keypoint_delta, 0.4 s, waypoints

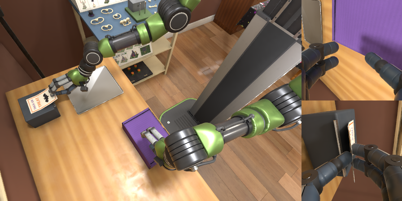R -339 608 373, -79 26 -55, -21 -97 -14, 0, tips 0 -7 145, 12 7 146, -12 6 146. L 57 565 169, -39 74 54, 44 67 -60, 36, tips 0 27 146, 12 -26 146, -12 -26 146. Base. Camera 1486, 9 86 51, 99 -11 0

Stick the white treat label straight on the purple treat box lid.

R514428509511533509506535506t500509495i500493497m500492496 L501500500497497503501503497t500499500i500500500m500500500 B500500500
